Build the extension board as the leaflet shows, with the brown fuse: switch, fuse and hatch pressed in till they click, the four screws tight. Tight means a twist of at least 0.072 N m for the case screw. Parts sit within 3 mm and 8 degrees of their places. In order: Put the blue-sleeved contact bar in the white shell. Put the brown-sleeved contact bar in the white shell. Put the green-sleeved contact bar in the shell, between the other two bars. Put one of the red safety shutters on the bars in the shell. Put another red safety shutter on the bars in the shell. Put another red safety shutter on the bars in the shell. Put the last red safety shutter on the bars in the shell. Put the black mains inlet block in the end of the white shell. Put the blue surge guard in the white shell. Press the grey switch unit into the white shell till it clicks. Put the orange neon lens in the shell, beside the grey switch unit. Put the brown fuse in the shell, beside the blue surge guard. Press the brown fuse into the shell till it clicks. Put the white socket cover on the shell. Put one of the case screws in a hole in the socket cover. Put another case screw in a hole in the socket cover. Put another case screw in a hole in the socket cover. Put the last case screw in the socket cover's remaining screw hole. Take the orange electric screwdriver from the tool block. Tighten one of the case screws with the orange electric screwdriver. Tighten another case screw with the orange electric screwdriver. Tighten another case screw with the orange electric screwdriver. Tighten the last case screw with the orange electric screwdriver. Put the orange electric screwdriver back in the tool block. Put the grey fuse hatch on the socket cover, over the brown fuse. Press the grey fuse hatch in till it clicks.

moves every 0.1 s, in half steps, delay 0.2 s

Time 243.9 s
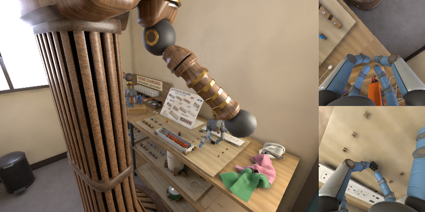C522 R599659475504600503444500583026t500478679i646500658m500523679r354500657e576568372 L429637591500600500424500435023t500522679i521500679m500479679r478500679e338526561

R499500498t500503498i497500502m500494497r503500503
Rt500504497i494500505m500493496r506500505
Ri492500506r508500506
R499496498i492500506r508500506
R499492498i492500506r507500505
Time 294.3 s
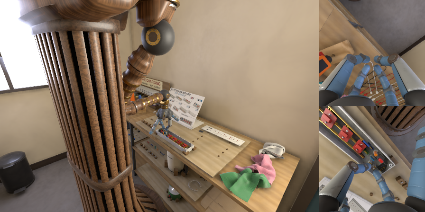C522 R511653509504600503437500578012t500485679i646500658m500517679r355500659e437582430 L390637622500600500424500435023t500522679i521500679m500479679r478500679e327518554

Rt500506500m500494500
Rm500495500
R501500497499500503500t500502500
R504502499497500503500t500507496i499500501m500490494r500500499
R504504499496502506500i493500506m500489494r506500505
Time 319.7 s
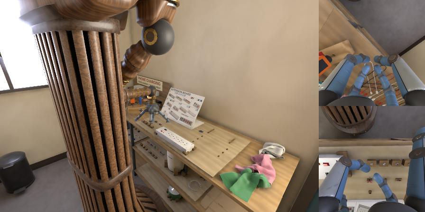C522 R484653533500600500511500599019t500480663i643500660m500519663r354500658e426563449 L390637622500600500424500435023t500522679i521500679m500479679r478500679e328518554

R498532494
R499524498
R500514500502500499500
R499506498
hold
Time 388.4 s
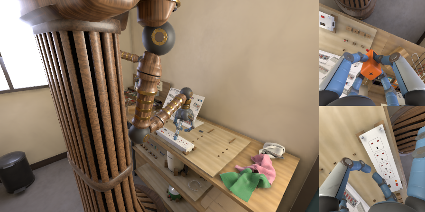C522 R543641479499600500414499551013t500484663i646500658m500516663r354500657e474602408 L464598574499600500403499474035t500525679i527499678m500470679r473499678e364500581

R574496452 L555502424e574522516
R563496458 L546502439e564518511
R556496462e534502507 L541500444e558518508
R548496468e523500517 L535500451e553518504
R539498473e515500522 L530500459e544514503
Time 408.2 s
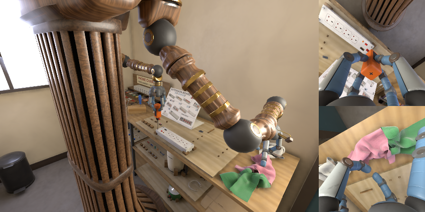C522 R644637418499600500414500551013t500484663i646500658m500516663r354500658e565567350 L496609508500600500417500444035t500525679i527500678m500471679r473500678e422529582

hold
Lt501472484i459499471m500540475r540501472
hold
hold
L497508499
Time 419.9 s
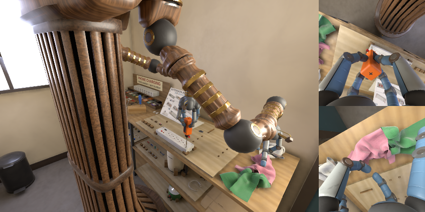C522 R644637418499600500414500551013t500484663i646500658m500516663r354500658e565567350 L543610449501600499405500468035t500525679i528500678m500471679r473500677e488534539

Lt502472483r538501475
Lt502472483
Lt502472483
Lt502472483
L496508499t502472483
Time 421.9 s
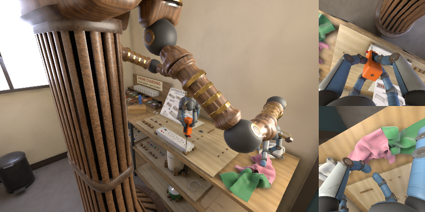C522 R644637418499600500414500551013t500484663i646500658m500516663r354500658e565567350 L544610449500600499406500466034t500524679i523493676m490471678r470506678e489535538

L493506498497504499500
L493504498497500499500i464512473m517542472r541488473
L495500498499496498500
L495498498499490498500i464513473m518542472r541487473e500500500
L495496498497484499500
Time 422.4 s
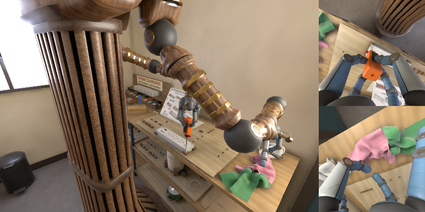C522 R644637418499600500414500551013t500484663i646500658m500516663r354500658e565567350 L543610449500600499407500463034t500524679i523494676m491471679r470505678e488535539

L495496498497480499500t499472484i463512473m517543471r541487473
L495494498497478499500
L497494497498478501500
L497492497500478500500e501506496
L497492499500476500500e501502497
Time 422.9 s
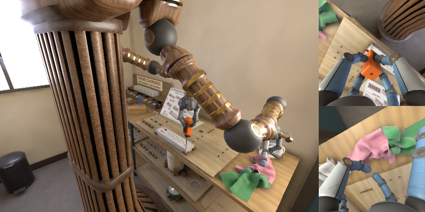C522 R644637418499600500414500551013t500484663i646500658m500516663r354500658e565567350 L543610449501600498416500445035t500525679i527500678m499471679r472500678e487537539

L497492499500476500500e501502497
L497492499500478500500t500471483i459504472m504542472r536494475
L496492499500480500500i458502472m501542472r535496476
L496490499500484500500i458500472m498542472r534498477
L496490499500488500500t500472483i457498471m496542472r533500477
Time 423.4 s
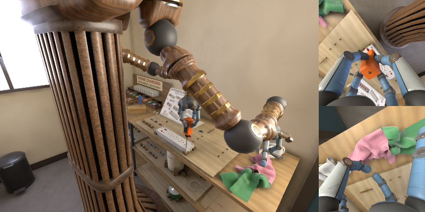C522 R644637418499600500414500551013t500484663i646500658m500516663r354500658e565567350 L543609449501600498432499427034t500525679i530505678m508471679r476495676e486540538

L498488501500490500500i457497471m494542472r532502478
L498488501
Li457495471m492542472r532503478
L496496499502500499500
Lt501472483i457494471m492542472r532504478
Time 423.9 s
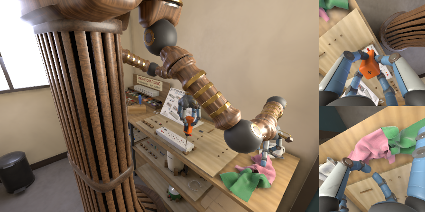C522 R644637418499600500414500551013t500484663i646500658m500516663r354500658e565567350 L543607449501600498439499420034t500525679i530505679m509471679r477495676e486541538

hold
R497498499 L498496501500502500500t501472483i457494471m492542472r533505478
R505498492 L507492508500512500500t501472483i457494470
R517496483 L520486518500526500500t502472483i456494470m493542472
R531496474 L537486531499542498500t502472483r534504477e512462510
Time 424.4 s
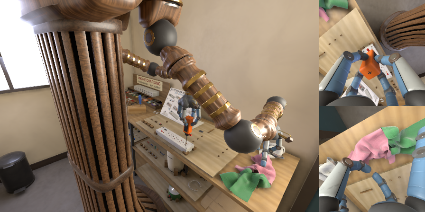C522 R644637418499600500414500551013t500484663i646500658m500516663r354500658e565567350 L543607449501600499438499422034t500525679i530503678m506471679r475497677e486540538

R537498467 L546488539499554498500t502472483r535503476e513456512
R532498471 L540490534500546500500t502472483i458495471
R520496480 L525492523502528499500t502472482i459496471r537502475
R507496491 L510494511501514497500t502472483
L502496506t502472483
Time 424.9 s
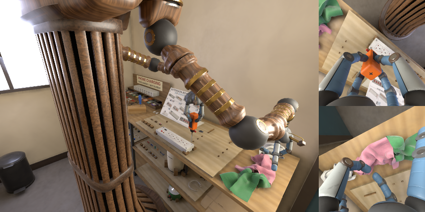C522 R653637411499600500414499551013t500484663i646500658m500516663r354500658e568563350 L554605458500600498413499451035t500525679i527500678m500470679r473500678e488532540

R496496499 Lt502472483
Lt502472483
L497496499t502472483
Lt502472483
L497498499t502472483
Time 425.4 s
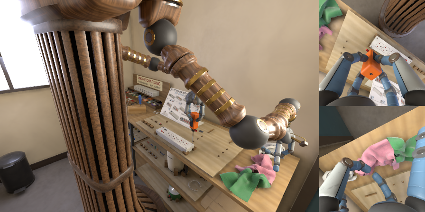C522 R653637410499600500414500551013t500484663i646500658m500516663r354500658e568563349 L555605459501600499411500454035t500525679i527499678m500470679r473500678e488531541

L497504499t502472483
L497508497503502501500t502472483r538501475
L497510499t502472483
L497508499502500499500t502472483m500543471
L496506499t502472483
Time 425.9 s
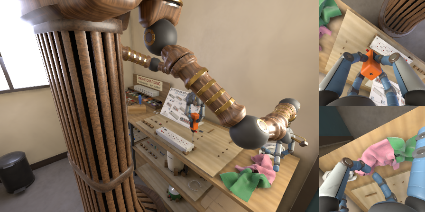C522 R653637410499600500414500551013t500484663i646500658m500516663r354500658e568563349 L555607458500600500411500455035t500525679i527499678m500470679r473500678e489532540

L496504499t502472483
Lt502472483
Lt502472483r537500475
Lt502472483i460498472
Lt502472483
L497498499t502472483
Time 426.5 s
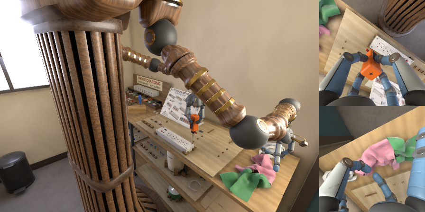C522 R653637410499600500414500551013t500484663i646500658m500516663r354500658e568563349 L555609458501600500411501454035t500525679i527499678m500470679r473500678e489533539

L497500499t502472483
L496504499t502472483
L496506499t502472483
L496508501t502472483
Lt502472483
Lt502472483
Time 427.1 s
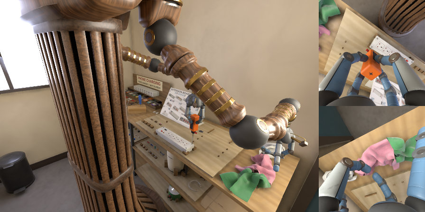C522 R653637410499600500414500551013t500484663i646500658m500516663r354500658e568563349 L555609458501600500411501454035t500525679i527500678m500471679r473500678e489533539

Lt502472483i460497472
L496508499t502472483
Lt502472483
L496508499t502472483
Lt502472483
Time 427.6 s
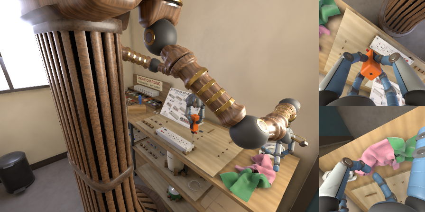C522 R653637410499600500414500551013t500484663i646500658m500516663r354500658e569563349 L555609458501600500411501454035t500525679i527499678m500470679r473500678e489533539

Lt502472483
L496508499t502472483
Lt502472483
L496508499t502472483
Lt502472483
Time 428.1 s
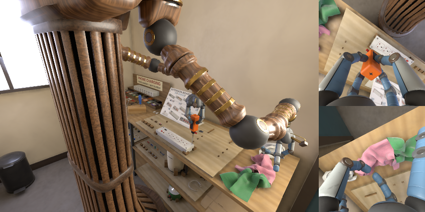C522 R653637410499600500414500551013t500484663i646500658m500516663r354500658e569563349 L555609458501600500411501454035t500525679i527499678m500470679r473500678e489533539

Lt502472483
L496508499t502472483
Lt502472483
Lt502472483
Lt502472483
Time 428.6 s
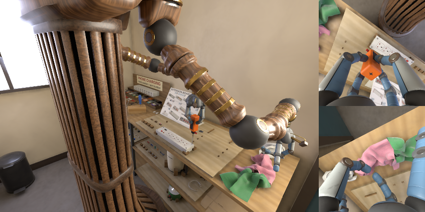C522 R653637410499600500414500551013t500484663i646500658m500516663r354500658e569563349 L555609458501600500411501454035t500525679i527499678m500470679r473500678e489533539

L496508499t502472483
Lt502472483
Lt502472483
L496508501t502472483
Lt502472483
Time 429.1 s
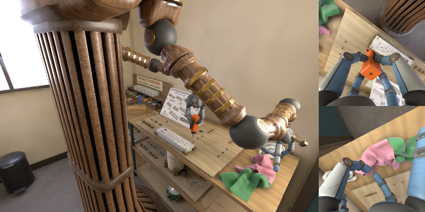C522 R653637410499600500414500551013t500484663i646500658m500516663r354500658e569563349 L555610458501600500411501454035t500525679i527499678m500470679r473500678e489533539

L496508499t502472483i460497473
Lt502472483
L496508499t502472483
Lt502472483
Lt502472483
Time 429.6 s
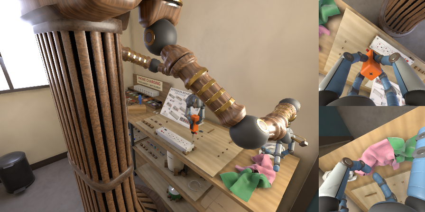C522 R653637410499600500414500551013t500484663i646500658m500516663r354500658e569563349 L555610458501600500411501454035t500525679i527499678m500470679r473500678e489533539

L496508499t502472483
Lt502472483e503498497
Lt502472483
Lt502472483
L496508499t502472483
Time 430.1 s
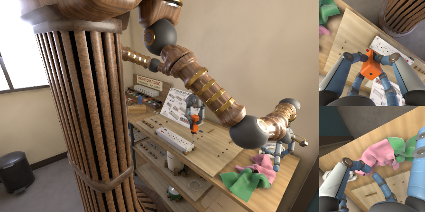C522 R653637410499600500414500551013t500484663i646500658m500516663r354500658e569563349 L555610458501600500411501454035t500525679i527499678m500470679r473500678e489533539

Lt502472483
Lt502472483
Lt502472483
L497508499t502472483m501544470
Lt502472482i461499473r538499475
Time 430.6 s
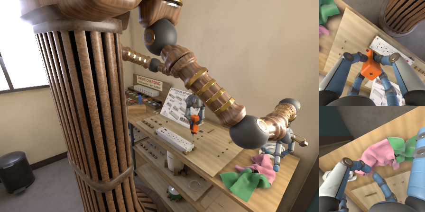C522 R653637410499600500414500551013t500484663i646500658m500516663r354500658e569563349 L555610458501600500411501454035t500525679i527499677m499470679r473500678e489533539

Lt502472482r538498475
Lt502472483m504544470r538497475
Lt501472483i462501474
Lt501472483m507544470r539495475
Lt501472483i463504474r539494475
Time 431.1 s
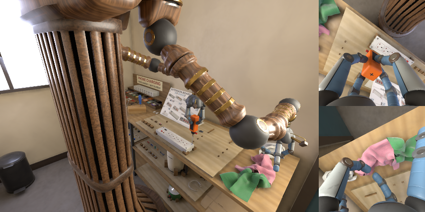C522 R653637410499600500414500551013t500484663i646500658m500516663r354500658e569563349 L555610458501600501411501454034t500525679i525496677m495471679r471503678e489533539

Lt501472483i463506474m511544470r540492474
L494506502t501472483i464508475m513544470r540490474
hold
Li464509475m515544470r540488474
hold
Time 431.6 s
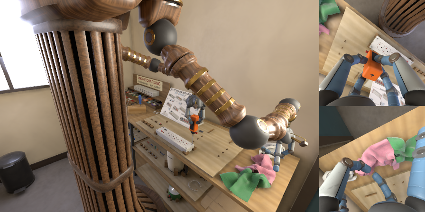C522 R653637410499600500414500551013t500484663i646500658m500516663r354500658e569563349 L556610458500600501412501453034t500524679i524494676m491471679r470505678e489533539

L496508499i464511475m516544470r540487474
hold
Li464512475m517544469r540486474
hold
Lt499472483i464513475m518544469r540484473
hold
Lt499472483i464514475m519544469r540483473
L496504499500502500500t499472483m520544469
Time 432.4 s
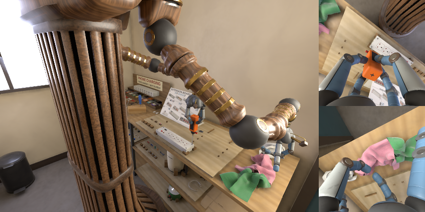C522 R653637410499600500414500551013t500484663i646500658m500516663r354500658e569563349 L555610458500600501412501452034t500525679i524495677m492471679r470504678e489533539

L496500499500498500500t499472483i464515475r540483473
L496498499500492500500t498472483i465515476r540483473
L495496498499486498500t498472483m519544468r540483473
L495494498499482498500t498472483
L497494497500480500500t498472483
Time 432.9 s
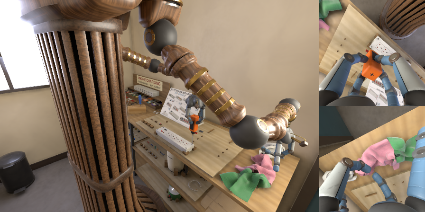C522 R653637410499600500414500551013t500484663i646500658m500516663r354500658e569563349 L555610459500600501417500444035t500525679i526498677m497471679r471501678e489534539

L497492497500480500500t498472483i463511475e504500494
L499492496500480500500t498472483i462509475m511544469r537488474e505498496
L499492496500478500500t499472483i461507475m508544469e504502494
L497490499500478500500t499472483i460505474r535492475e504504492
L497490499500480500500t499472483i460503474m503544469r534494476e504502492
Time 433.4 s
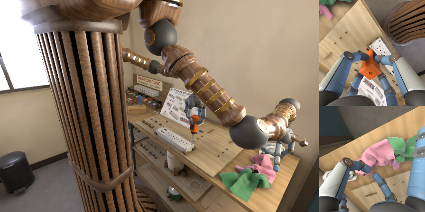C522 R653637410499600500414500551013t500484663i646500658m500516663r354500658e568563349 L555610459500600500433500426034t500525679i529504678m507471679r475496677e488536539

L497492499500482500500t499472483i459500474m500544469r533496477
L498490501502484499500i458498474m497544470r531498478
L498488501502488499500i458496474m494544470r530500479
L496486499501492502500i458494473m492544470r530502479
L496488499501496502500
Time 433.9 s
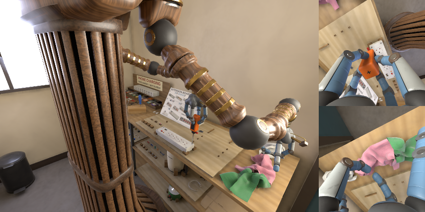C522 R653637410499600500414500551013t500484663i646500658m500516663r354500658e568563349 L555609458501600500449500414033t500524679i531507679m513471678r479492676e487539538

L496492501i457492473m490544470r529504480
L496496501502500499500t501473483i457491473m489543471r529505480
hold
Lt501473483i457490472m489544470r530506479
L496496501t501472483r531506479
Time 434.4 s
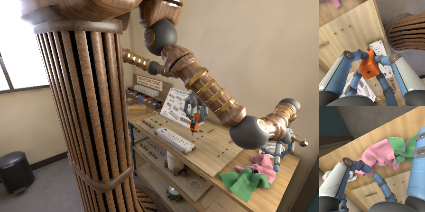C522 R653637410499600500414500551013t500484663i646500658m500516663r354500658e568563349 L555607458500600500451500413034t500524679i531505679m511471679r478493676e487538538

L486488514t502472483i456491471m491544470
L472482529500502500500t502472483r533505478
L455480553500506500500t502472483e465492549
L441482571500508500500t502472483m495544469e447492566
L434484582500510500500t502472483r535503477e434494571
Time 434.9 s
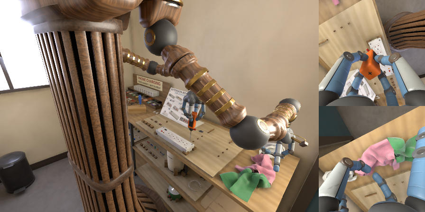C522 R653637410499600500414500551013t500484663i646500658m500516663r354500658e569563349 L552605463500600500450500413034t500524679i529501678m504470679r474498677e485538541

L432488582501512502500t502472483i459494472e429494568
L432490582501514502500t502472483e426492565
L432492582501514502500t502472483e423490562
L432490582501512502500t502472483m500544469r537501476e419486559
L432490582501512502500t502472483e416484556
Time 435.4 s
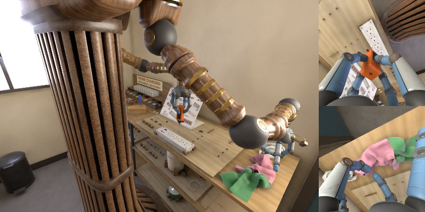C522 R653637410499600500414500551013t500484663i646500658m500516663r354500658e568563349 L534602485501600500441501419035t500525679i527499678m500470679r473500678e466536560

L432492582501514502500t502472483e412484551
L430492583501514502500t502472483e408482546
L432492582501514502500t502472483i460496472e407476543
L432492582501512502500t502472483e406474539
L432492582501512502500t502472483e404472533
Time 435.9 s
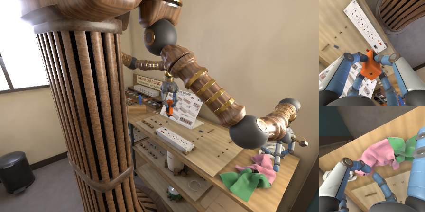C522 R653637410499600500414500551013t500484663i646500658m500516663r354500658e569563349 L516601507501600500431501427035t500524679i527499678m500470679r473500678e440533576

L433492584501512502500t502472483e401472528
L432492582501514502500t502472483e401470521
L432492582501514502500t502472483e402466517
L432492582501512502500t502472483e402468510
L432492582501512502500t502472483r537500476e401472504
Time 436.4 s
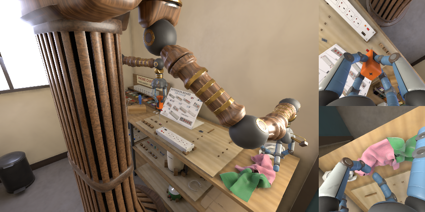C522 R653637410499600500414500551013t500484663i646500658m500516663r354500658e569563349 L498599530501600500422501437035t500524679i527499678m500470679r473500678e411526584

L432492582500512500500t502473483e406466498
L432494582500512500500t502473483e409462495
L432494582501512502500t502473483i460497472m501545469
L432492582503512501500t502473483
L434492582502512499500t502472483
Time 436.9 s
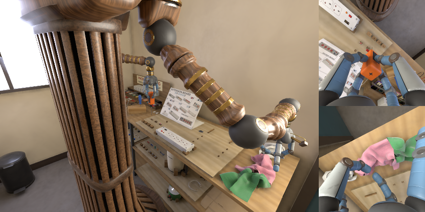C522 R653637410499600500414500551013t500484663i646500658m500516663r354500658e569563349 L482598551501600500416500446035t500525679i527499678m500470679r473500678e383517584

L432494582500514500500t502472483e427470480
L432494582501514502500t502472483e431468480
L432494582503512501500t502472483e439468480
L434494582502512499500t502472483e445474478
L434494582500512500500t502472483e449476478
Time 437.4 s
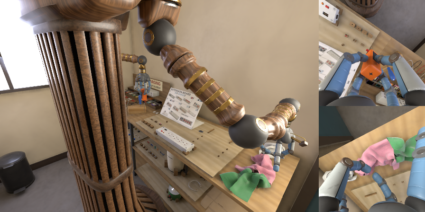C522 R653637410499600500414500551013t500484663i646500658m500516663r354500658e569563349 L462597576500600500409500458035t500525679i527499678m500470679r473500678e361509579

L432494582501512502500t502472483e454482479
L432494582503512501500t502473483e461482480
L434496582502512499500t502473483e468484482
L433498580500512500500t502473483e473486484
L435500579500510500500t502472483e481492488
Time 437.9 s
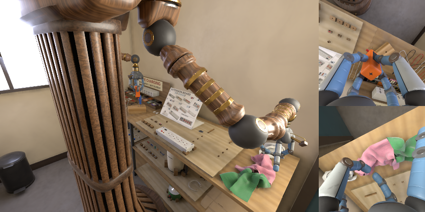C522 R653637411500600500414500551013t500484663i646500658m500516663r354500658e569563349 L444597599500600500405500469035t500525679i527499678m500470679r473500678e346503572

L439502573503508501500t502472483e486500490
L454506555t502473483e494504496
L471510532t502473483e497506497
L486506514t502473483m501545468e503504501
L495500504t502473483e503502501
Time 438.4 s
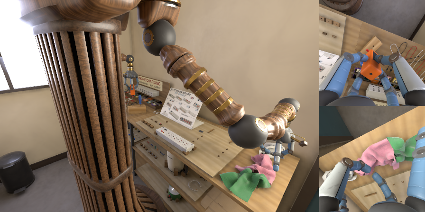C522 R653637411500600500414500551013t500484663i646500658m500516663r354500658e569563349 L429598617500600500403500476035t500525679i527499678m500470679r473500678e340502568

Lt502473483e506500504
L499496498t502473483
Lt502473483
Lt502473483
Lt502473483
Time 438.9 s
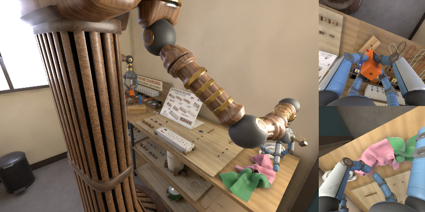C522 R653637411500600500414500551013t500484663i646500658m500516663r354500658e569563349 L428599619500600501403500476035t500525679i527499678m500470679r473500678e340502568

L499496498499500498500t502473483
L497502499497500499500t502473483
L497512499497500499500t502473483
L499520498497500499500t502473483
L497520499t502473483
L497518499t502473483
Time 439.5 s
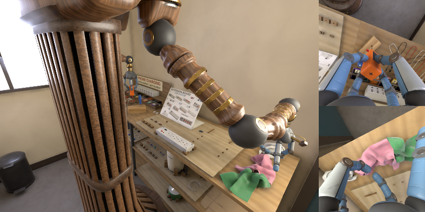C522 R653637410500600500414500551013t500484663i646500658m500516663r354500658e569563349 L428601619501600499403501476035t500525679i527499678m500470679r473500678e340503568

L499516498t502473483r536499476
L499510498t502473483
L499504498t502473483
Lt502473483
Lt502473484r536499477
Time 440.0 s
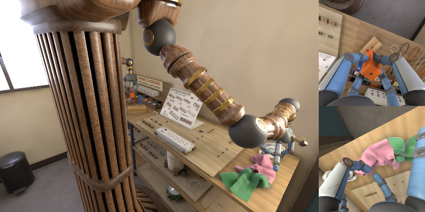C522 R653637411500600500414500551013t500484663i646500658m500516663r354500658e569563349 L428606619501600498403501476035t500525679i527499678m500470679r473500678e341507568

Lt502473484
Lt502473484
Lt502473484
L497502497t502473484
L497514497t502473484e508508504
L499528498t502473484e513514506
L500538500t502473484e515518507
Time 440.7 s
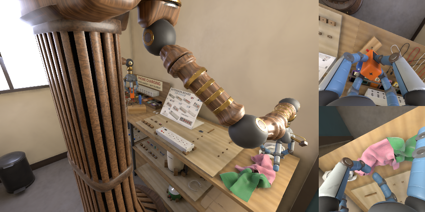C522 R653637411500600500414500551013t500484663i646500658m500516663r354500658e569563349 L428608619501600498403501476035t500525679i527499678m500470679r473500678e341508568

L499544498t502473484
L499540496t502473484
L497530497t502473484
L497518499t502473484
L499510498t501486493i478498488m501525487r520500490
